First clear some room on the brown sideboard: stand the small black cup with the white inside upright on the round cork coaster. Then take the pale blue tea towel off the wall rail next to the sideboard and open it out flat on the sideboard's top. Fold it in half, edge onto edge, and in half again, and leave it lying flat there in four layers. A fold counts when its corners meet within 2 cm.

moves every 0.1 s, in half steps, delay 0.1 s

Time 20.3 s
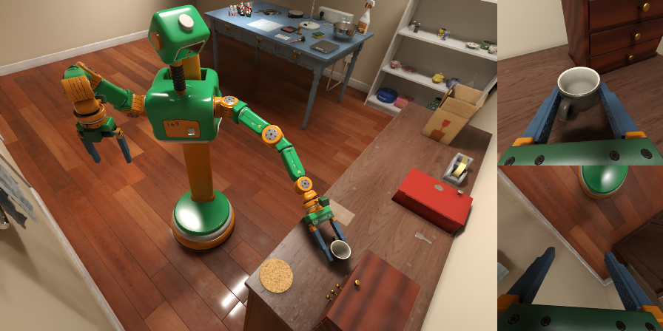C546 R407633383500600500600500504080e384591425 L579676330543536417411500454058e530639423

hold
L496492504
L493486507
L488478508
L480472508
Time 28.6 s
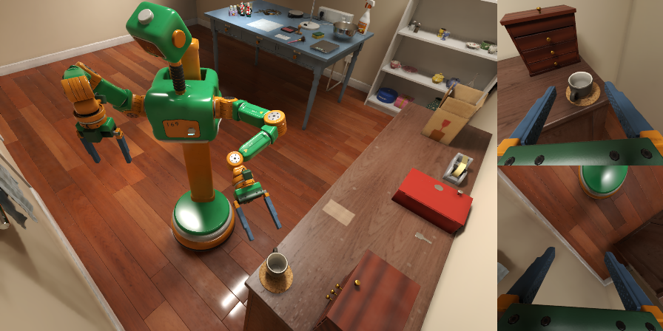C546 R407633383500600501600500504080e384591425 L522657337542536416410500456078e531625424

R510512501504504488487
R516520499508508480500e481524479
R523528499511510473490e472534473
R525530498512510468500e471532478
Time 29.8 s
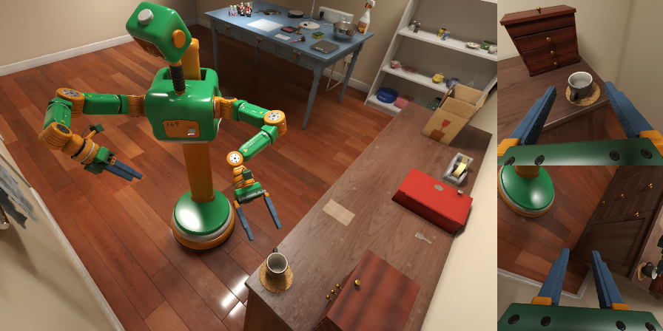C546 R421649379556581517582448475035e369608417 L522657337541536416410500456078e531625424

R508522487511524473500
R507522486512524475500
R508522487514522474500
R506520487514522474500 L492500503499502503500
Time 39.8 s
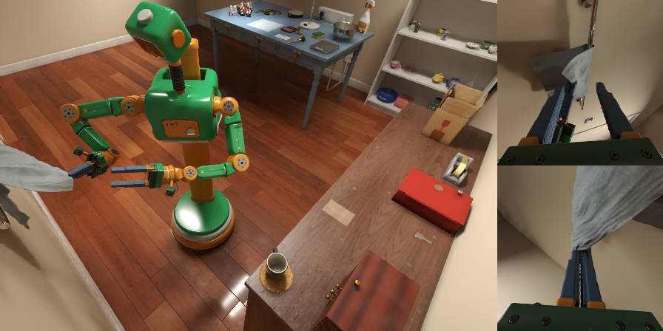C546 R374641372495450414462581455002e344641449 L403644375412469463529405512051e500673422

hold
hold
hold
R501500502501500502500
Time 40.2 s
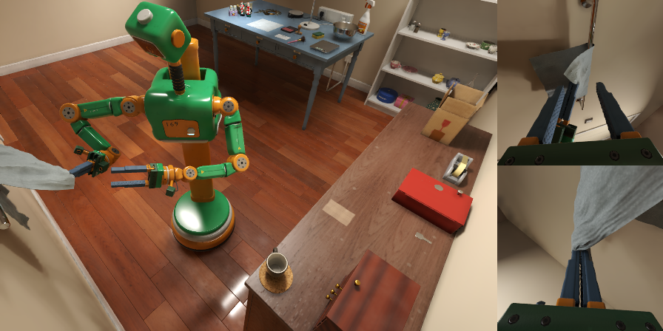C546 R374640372496450414462581455002e344640449 L403644375412469463528405512051e500673422

hold
hold
hold
hold
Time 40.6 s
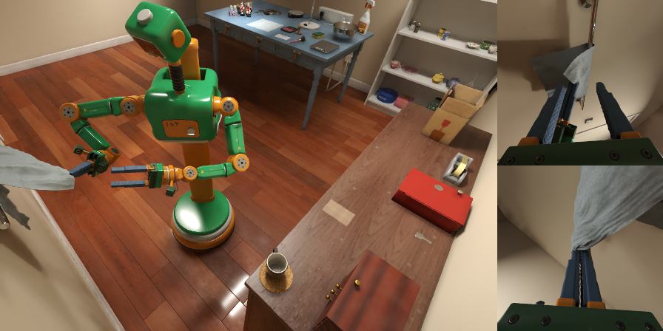C546 R374640372496450413461581455002e344640449 L403644375412469463528405512051e500673422

hold
hold
L492500498
L478502493498500501504
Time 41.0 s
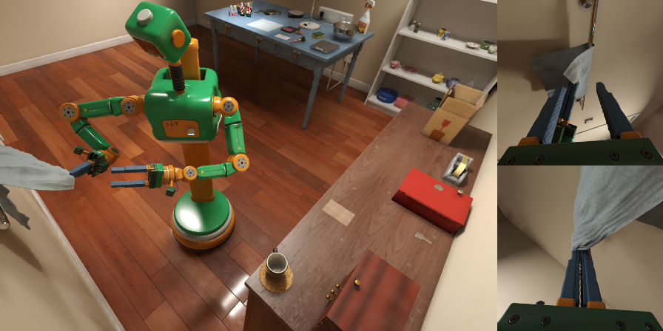C546 R374640372496450413461581455002e344640449 L403645374412469463528405512051e500673422

L464504485
L454504478500500500506
L449504476
R504498502 L449504476
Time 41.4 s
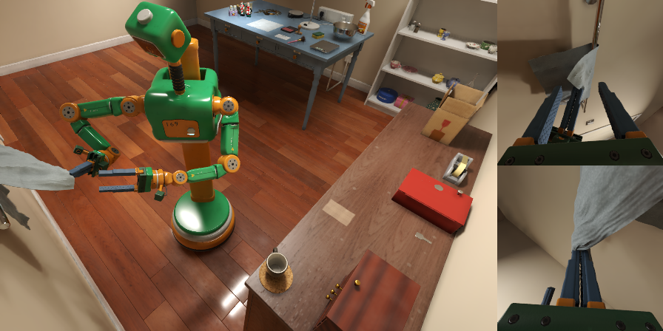C546 R374640372496450413461581455002e344640449 L394645370412468464529405512058e491672420

L455500479
L465496483
L471492488
L473490489
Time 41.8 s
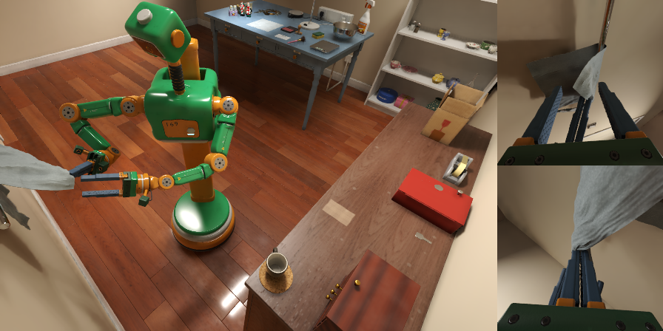C546 R374640372496450413461581455002e344640449 L384645366412469464529405512058e479669418

L476490489
L477490491
L481492493
L488494496
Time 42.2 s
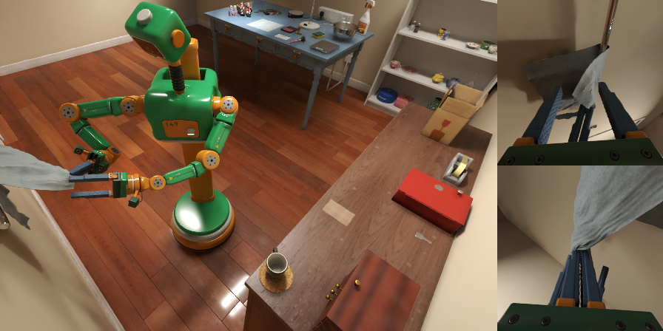C546 R374640372496450413461581455002e344640449 L378643363412469464529405512058e471664417

hold
hold
hold
hold
L501498502500500500460
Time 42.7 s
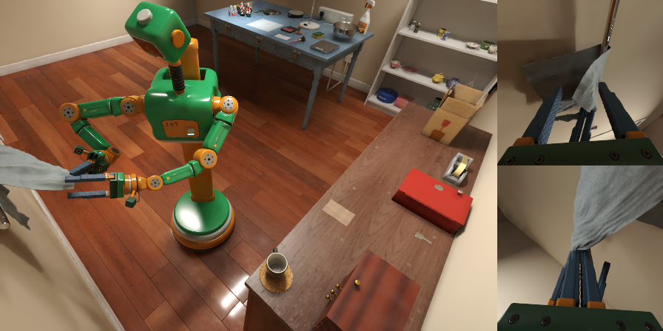C546 R374640372496450413461581455002e344640449 L377643363412469464529405512058e469663417

L502498503500500500460
L502498503500500500460
L504500502500500500475
hold
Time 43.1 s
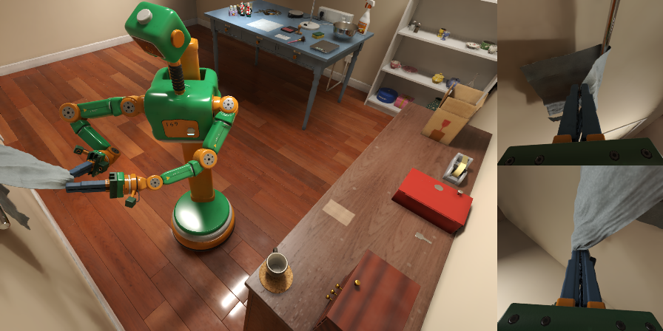C546 R374640372496450413461581455002e344640449 L376643363412469464528405512002e469663417

L502498503
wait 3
R501500502500500500521
hold
hold
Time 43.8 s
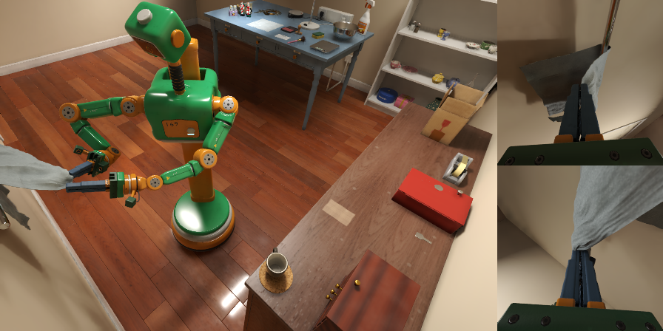C546 R374640372496450413461581455009e344640449 L377643363412469464528405512002e469663417

R502498503
R502498503500500500529
hold
hold
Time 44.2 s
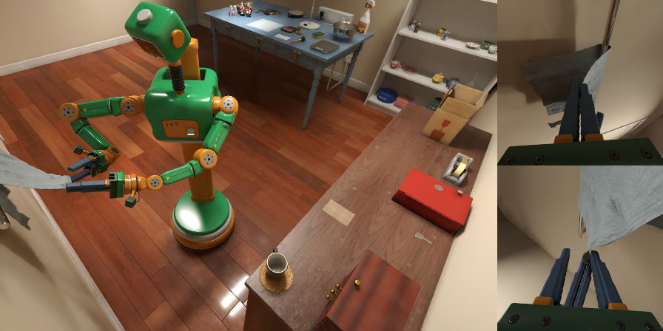C546 R374640372496450413462581455043e344640449 L377643363412469464528405512002e469663417

hold
R503498501498500501503
hold
R502504506500500500500
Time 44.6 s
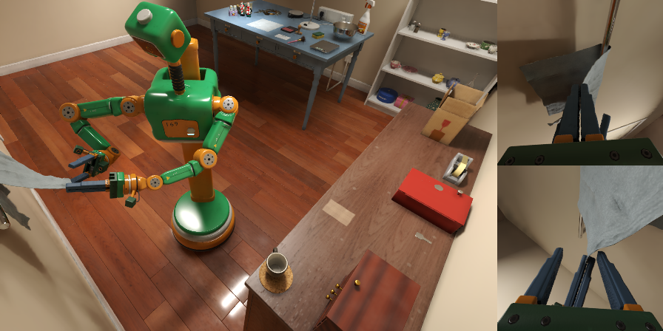C546 R374640372496450413461581455055e344640449 L376643363412469464528405512002e469663417

R503514512
R502526521
R500538529499500498500
R489546534499500496500
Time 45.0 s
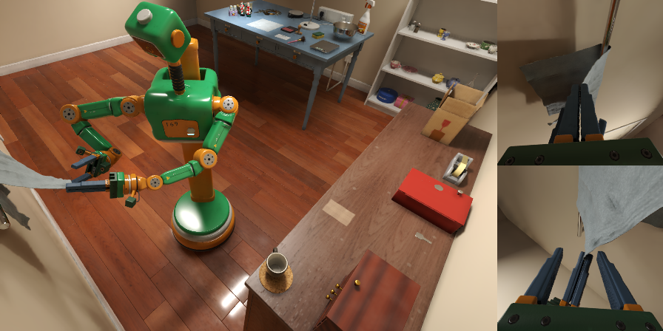C546 R374644374496450413461581455055e344641449 L377643363412469464528405512002e469663417

R471546536499502491500
R449542536497504485500
R427534534493506478500
R411528532492508474500
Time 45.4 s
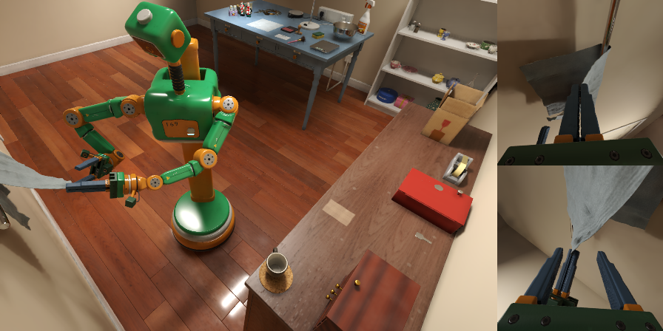C546 R368654382492449414467583455055e345645450 L377643363412469464528405512002e469663417

R407528533494508473500
R405528534494510473500
R405526534493510471500
R408526532494510473500
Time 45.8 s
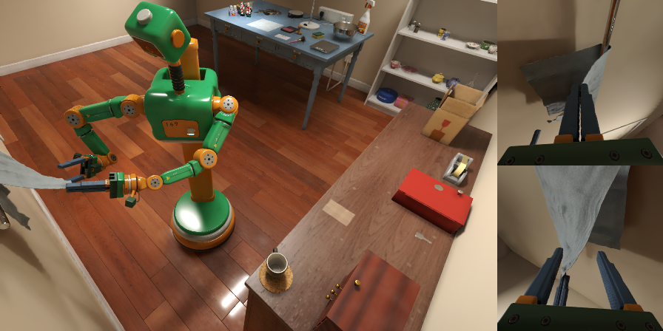C546 R347660389479447418481585451055e345645451 L376643363412469464528405512002e469663417

R414524530495510474500
R433520525496508479500
R454514518497506485500
R473506510498506489500
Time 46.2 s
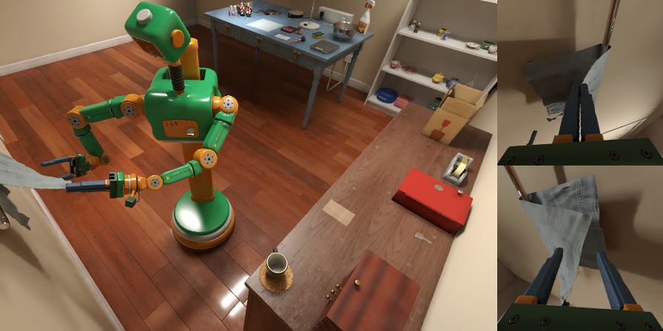C546 R330666395467449421493585448055e345646452 L376643363412469464528405512002e469663417

hold
hold
hold
R492494498
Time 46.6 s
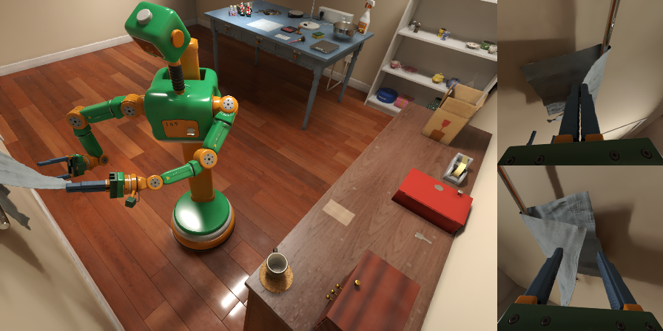C546 R326667396463450422496585447055e345647452 L377643363412469464528405512002e469663417

R481488496
R468480492
R461476488
R467476483
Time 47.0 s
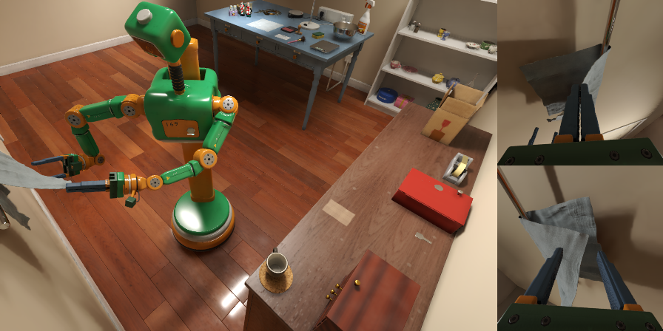C546 R322664395463450422496585447055e345644452 L376643363412469464528405512002e469663417

R477478479
R485482477
R490482478
R495488484
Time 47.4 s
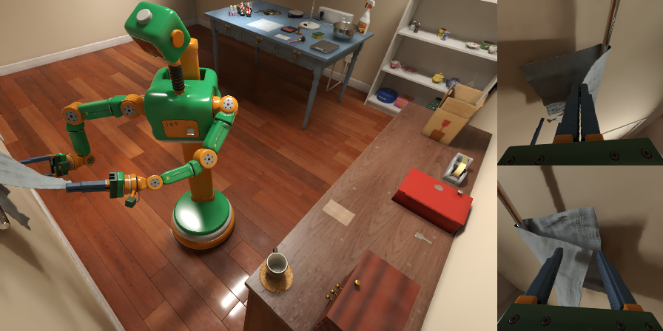C546 R315660390463449422496585447055e344641452 L376643363412469464528405512002e469663417

R496492491
R499494496
hold
hold
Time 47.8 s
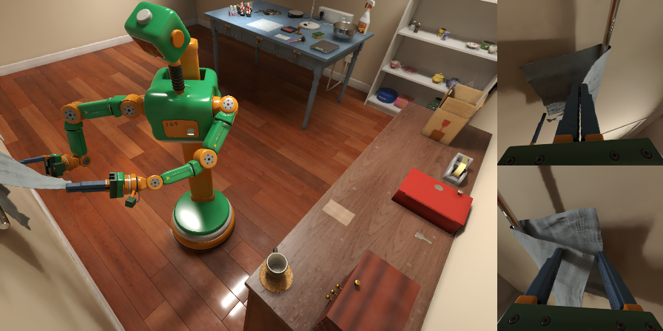C546 R314658387462449422496585447055e344640452 L376643363412469464528405512002e469663417

hold
R501498502500500500460
R501498502500500500460
R502498503500500500460
R504498502500500500490
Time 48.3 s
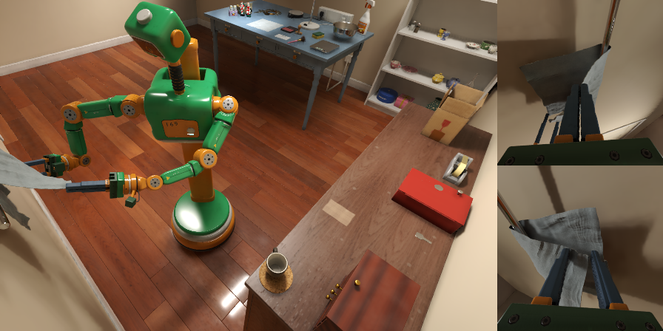C546 R314658387462450422496585447023e344640452 L376643363412469464528405512002e469663417

R503498501500500500493
hold
hold
R502500503
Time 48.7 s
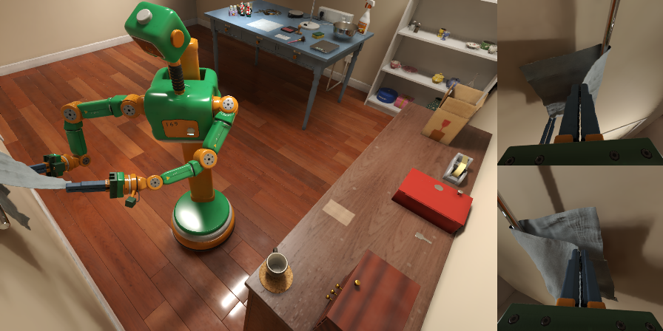C546 R314658387462450422496585447002e344640452 L376643363412469464528405512002e469663417

hold
hold
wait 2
R509494499497498502500 L510498501500498500500
R517488496493494504500 L519496500499496498500
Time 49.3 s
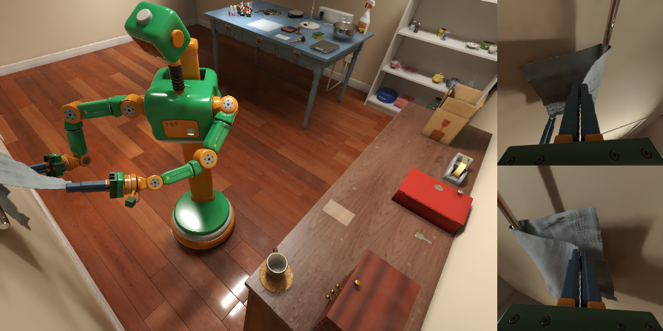C546 R314658387462450422496585447002e344640452 L376643363412469464528405512002e469663417

R529480493490488507500 L532494501498492497500
R538472489488484510500 L543492500497488495500
R546466486483482514500 L552492499494488494500
R549464484480478513500 L555490500493486493500
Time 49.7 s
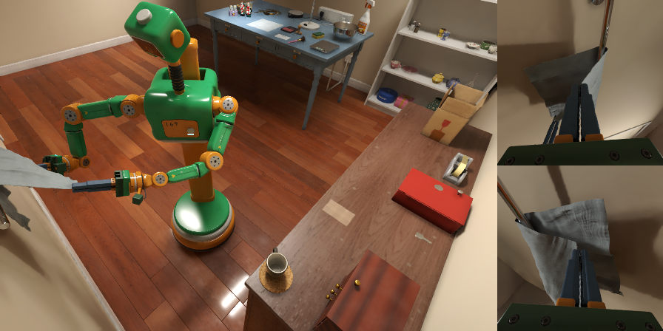C546 R319654385471443423496581441002e344642451 L383642362414471459525404515002e477666416

R551464483480478513500 L557490499495486492500
R552464485480478513500 L557490499496486493500
R552464485480478513500 L557490499496484493500
R552464485480478513500 L557490499494484494500
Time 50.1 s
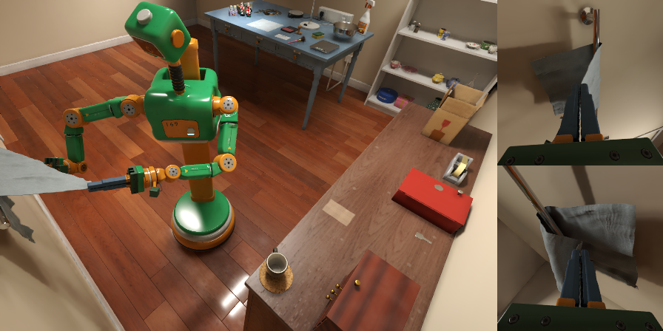C546 R330646381489429430499570429002e345645449 L395640361417475451517404521002e489667416

R555466485482480512500 L558488498494486494500
R558468486486484512500 L562484495496488493500
R565468486490488507500 L567480497496488493500
R571468487492492503500 L573478498496490493500
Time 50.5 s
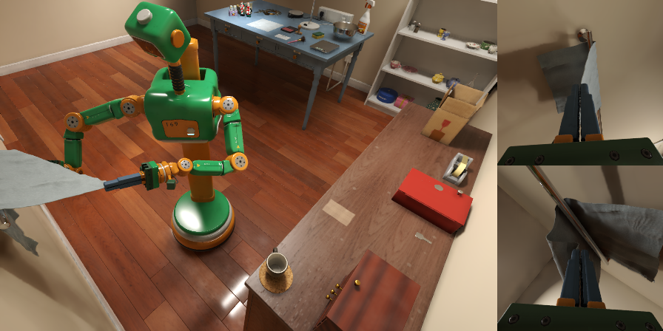C546 R342639377506420440504560420002e346648446 L408638360421477443509404525002e500666416

R573470488496496501500 L577474497497490495500
R578472487 L579470496497492495500
R579472489499500498500 L578470494497492495500
R579472489 L578470494497492495500
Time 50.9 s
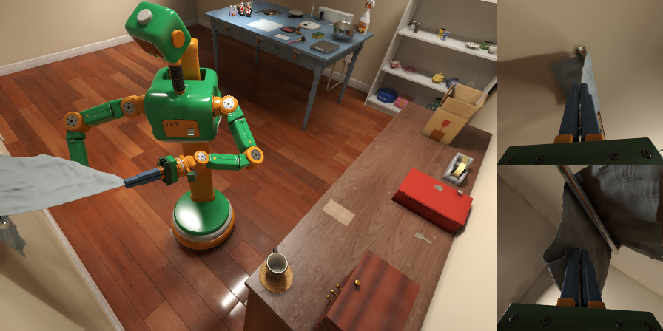C546 R358632373507418443507557418002e346647445 L424632360424480438502404528002e515659418

R579472489499498498500 L579470496497492495500
R579472489499498498500 L580470495497492495500
R579472489499500498500 L580468495497492495500
R576472488499500498500e520522468 L579470496497492495500
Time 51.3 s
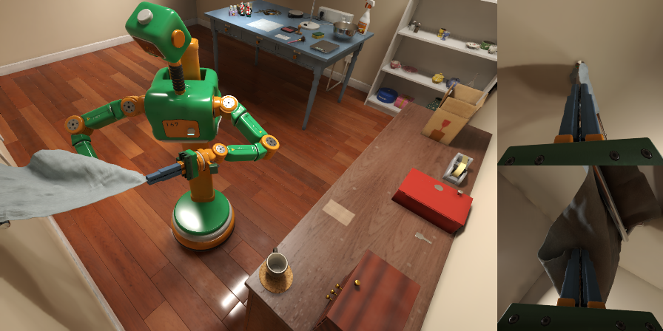C546 R375626370504417444508556417002e348651442 L442626358427482434496405529002e528650424

R572476489e522520464 L573472498497492495500
R566478490500498500500 L563476497498494497500
R546484494 L545482499499496498500
R527490497500498500500 L529488500497496499500
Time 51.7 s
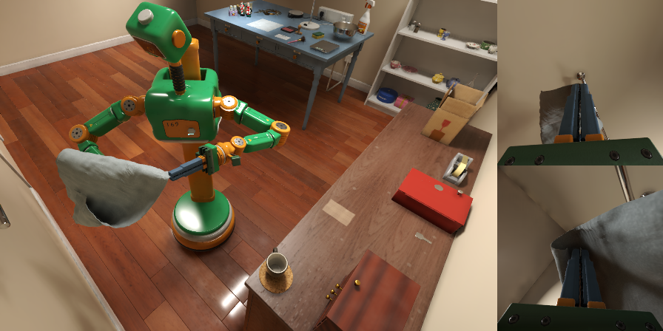C546 R390620367502417445509555417002e353656434 L458621357430484430491405531002e537641433

R512496500 L513494501
R504500502
hold
hold
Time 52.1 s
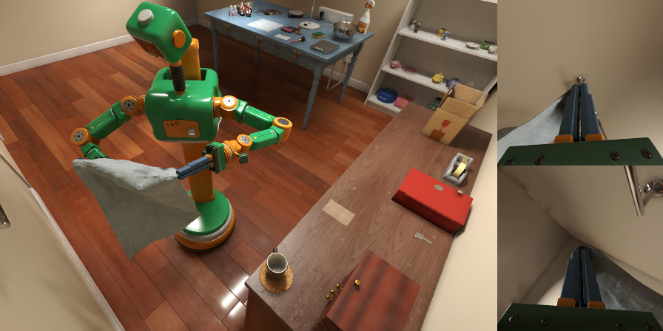C546 R394619367503417445510555417002e355657433 L462619357431484429490406531002e538639435

hold
hold
R498500501
R498502501 L498500501
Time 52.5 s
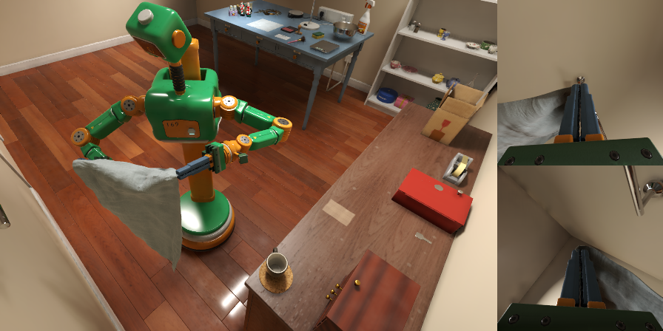C546 R394619367503417445510555417002e355657433 L461619357431484429490406531002e538639435

hold
R499500503 L499500503
hold
hold
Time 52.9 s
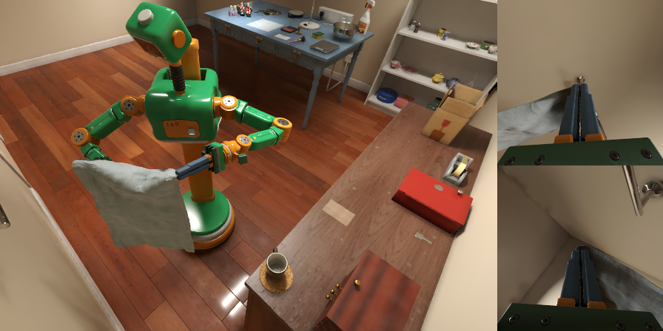C546 R394620366503417445510555417002e355657433 L461619357431484429490406531002e538639435

hold
R499498503
R499492503e503494498 L499492503e500488500
R501482502e503484498 L499482503e500478500
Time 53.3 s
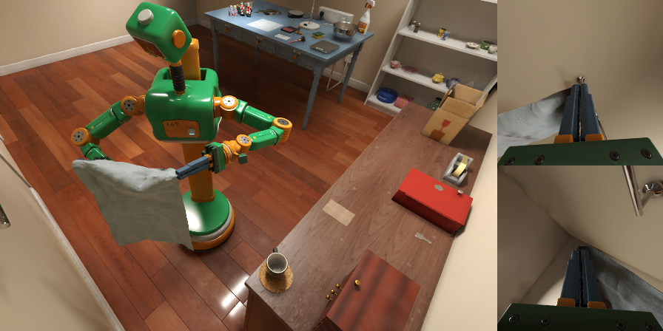C546 R394619367503417445510555417002e354657433 L461619357431484429490406531002e538639435

R501472502e503474498 L499472503e499470498
R499464503e502464496 L501464502e499464498
R499454503e501460497 L501454502e499456498
R499448503e501460497 L499450503e499452498
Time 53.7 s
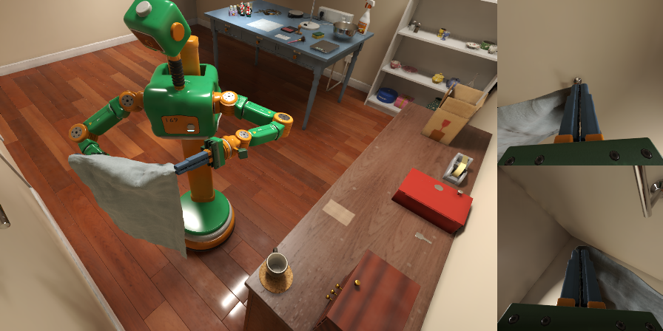C546 R394613366503417445510555417002e354651433 L461613357431483429490406531002e538633435

R501454504499500498500e501462497 L499454503e499456498
R501464504e503464498 L501462502e499464498
R501462502500500500500e502460499 L501460502e499462498
R501456502e502458499 L499458503e499458498
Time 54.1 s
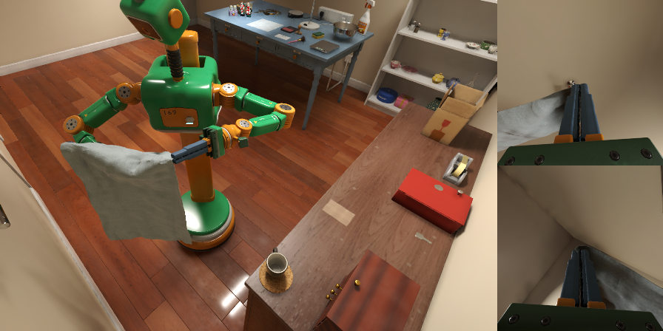C546 R393603367502417445510555417002e354643433 L461603357431484429490406531002e538623435

R501456504e502458499 L501458504e500458500
R499458503e502458499 L501458504e500458500
R501458502e501458497 L499458503e499458498
R501458502e501460497 L501458502e499458498
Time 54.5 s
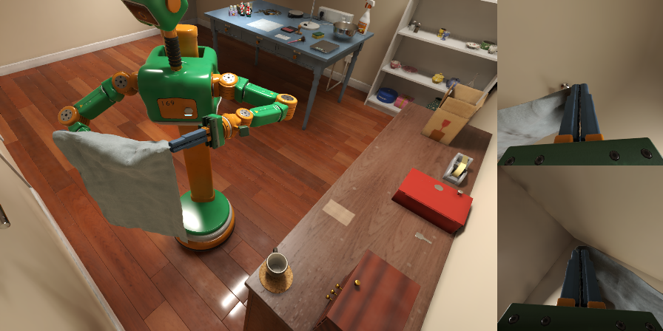C546 R394594366502417445510555417002e354633433 L461594357431483429490406532002e538613435

R499460503e502462499 L501460502e499462498
R499462503e502462499 L499460503e499462498
R501460504e502462499 L499460503e499460498
R501460504e502462499 L499462503e499462498
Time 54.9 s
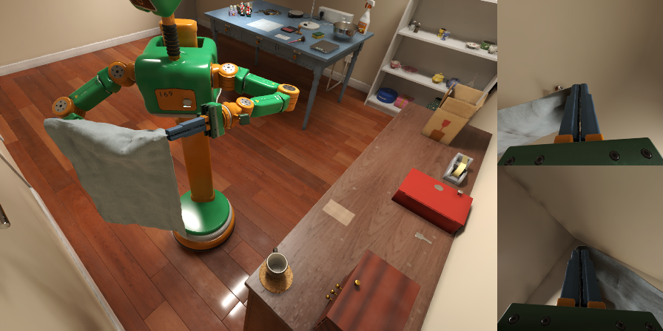C546 R394585366502417445510555417002e354624433 L461585357431484429490406531002e538604435

R501460502e502462499 L501460502e499462498
R501458502e501460497 L501458502e499460498
R499460503e502462499 L499462503e499462498
R499462503e502462499 L501462504e499462498
